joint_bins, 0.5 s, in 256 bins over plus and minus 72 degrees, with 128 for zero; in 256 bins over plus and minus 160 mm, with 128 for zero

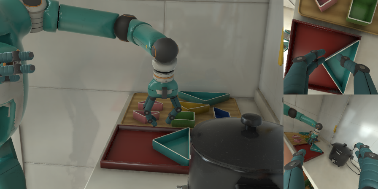R joints 23 45 10 125 98 -54 39, 443 -161 338, 48 88 -7, 81 -41 42, 126, tips 0 -75 146, 12 74 147, -12 74 147. L joints 72 58 -61 84 -102 99 76, 499 312 86, -12 18 -98, 81 59 1, 27, tips 0 22 145, 12 -22 146, -12 -21 147. Torso joints 479. Base. Camera 1003 -600 521, -51 80 -32, 84 54 1

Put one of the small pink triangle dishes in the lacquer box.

128 128 128 128 128 128 128 255 128 128 128 128 128 128 128 128 128 118 147 131 144 135 121 90 55 128 128 128 128 128 128 128 128 128 128 128 128 128
